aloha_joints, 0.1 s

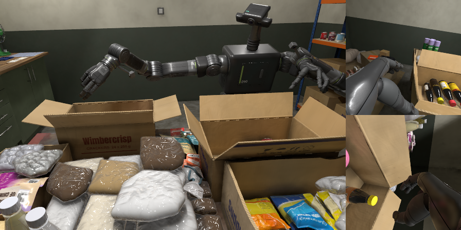R joints -17 84 63 70 54 -65 -42, 391 -841 270, -6 -73 -68, 100 -9 1, 52, tips 15 13 124, 23 81 125, 6 81 125, -10 41 66, -21 39 60. L joints 84 36 -51 142 29 -101 114, 485 62 280, 51 -59 -63, -85 -45 -27, 96, tips 15 12 123, 21 -106 124, 4 -106 125, -13 -107 122, -28 -104 102. Torso joints 146. Camera 1316 -563 577, -90 8 -42, 10 99 -2
[1.463, 0.623, -0.892, 2.470, 0.509, -1.756, 1.989, 1.00, 0.015, 0.012, 0.123, 0.021, -0.106, 0.124, 0.004, -0.106, 0.125, -0.013, -0.107, 0.122, -0.028, -0.104, 0.102, -0.290, 1.468, 1.105, 1.220, 0.936, -1.128, -0.725, 0.55, 0.015, 0.013, 0.124, 0.023, 0.081, 0.125, 0.006, 0.081, 0.125, -0.010, 0.041, 0.066, -0.021, 0.039, 0.060, 0.146]

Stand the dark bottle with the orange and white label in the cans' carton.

done
